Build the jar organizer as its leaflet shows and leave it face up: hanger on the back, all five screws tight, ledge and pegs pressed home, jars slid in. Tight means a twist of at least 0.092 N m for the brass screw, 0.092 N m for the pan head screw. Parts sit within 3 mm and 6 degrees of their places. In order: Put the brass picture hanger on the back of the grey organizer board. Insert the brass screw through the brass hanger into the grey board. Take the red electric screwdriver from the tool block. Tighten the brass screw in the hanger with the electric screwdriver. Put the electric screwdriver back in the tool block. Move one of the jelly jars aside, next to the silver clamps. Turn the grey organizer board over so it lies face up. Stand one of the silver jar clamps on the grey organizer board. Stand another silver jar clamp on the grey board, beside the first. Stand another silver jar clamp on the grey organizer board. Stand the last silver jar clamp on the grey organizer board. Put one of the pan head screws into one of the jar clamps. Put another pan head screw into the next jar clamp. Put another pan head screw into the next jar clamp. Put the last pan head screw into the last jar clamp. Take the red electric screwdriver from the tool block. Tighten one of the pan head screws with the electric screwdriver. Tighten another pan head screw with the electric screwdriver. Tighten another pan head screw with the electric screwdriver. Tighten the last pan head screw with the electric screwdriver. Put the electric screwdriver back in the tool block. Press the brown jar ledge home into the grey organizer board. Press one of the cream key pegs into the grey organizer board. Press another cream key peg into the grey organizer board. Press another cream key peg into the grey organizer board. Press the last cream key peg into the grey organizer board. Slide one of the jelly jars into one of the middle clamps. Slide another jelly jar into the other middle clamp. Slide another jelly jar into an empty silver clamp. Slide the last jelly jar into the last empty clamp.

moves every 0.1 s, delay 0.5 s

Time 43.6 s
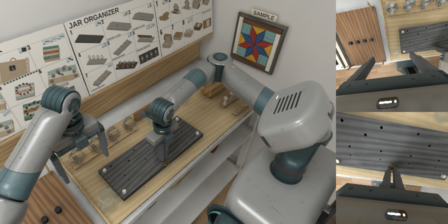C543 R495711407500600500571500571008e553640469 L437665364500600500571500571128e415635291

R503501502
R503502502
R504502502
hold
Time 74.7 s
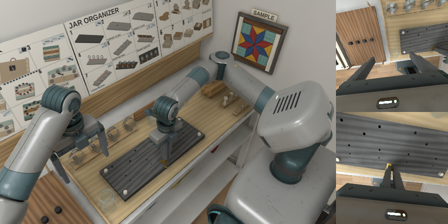C543 R498709406500600500572500570008e555639470 L437665364500600500571500571128e415635291

R519475517 L533522521500501500460e503479515
R532480529 L542527527500501500460e504476523
R542484539 L546531531500501500460e505480532
R546487542 L548532532501502500488e506492541
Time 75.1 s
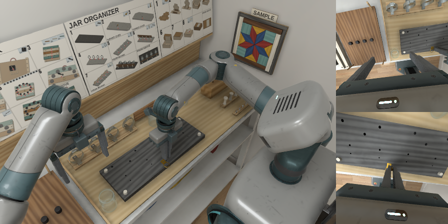C543 R498708406500600500572500570008e555639470 L437665364500600500571500571125e415635291

R547488543 L547533532501502500500
R546488543 L547533531
R547488543501500499500e567495510 L547534531501502500500
R547488543 L547533531
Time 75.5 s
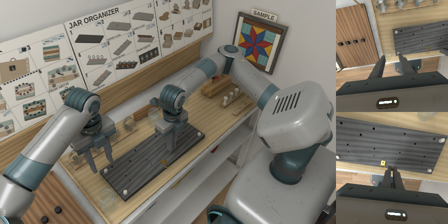C543 R505700413499600500572501570008e563634473 L448674372500600499572500570039e416628296

R546488543 L547533531501502499500
R544488541 L547533531
R537490534 L546533531
R527492524 L544532529500501500500
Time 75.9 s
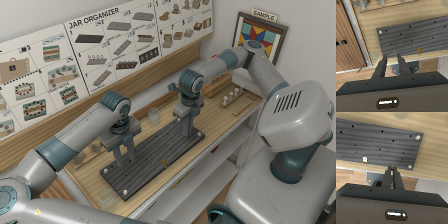C543 R520696427499600499572501570008e586633481 L463685383500600499573501569037e418627312

R515496513 L536526523501502500500
L527519517
L515510509
hold
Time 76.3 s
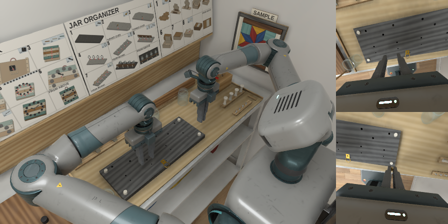C543 R538692445499600499572501570008e611633483 L481699396500600500574500567037e423634332

hold
hold
hold
hold
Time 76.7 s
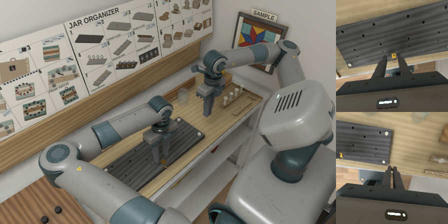C543 R543691451500600500572500570008e621633482 L494708405500600500575501566037e430640348

R499498498
L499498498
hold
R499499498
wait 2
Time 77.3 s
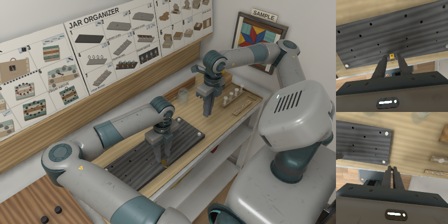C543 R543691451500600500572500570008e621633482 L495709406500600500576500566037e431641349

hold
L501507498
L501514498500499500500
L501518498
L500516498
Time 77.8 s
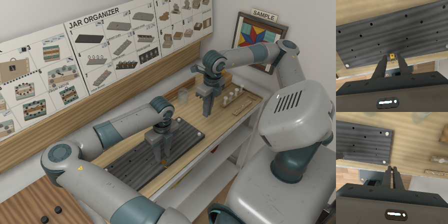C543 R543690450500600500572500570008e621633482 L494708405500600500576500566037e431641349

hold
L500504499
L500501499500500500497
hold
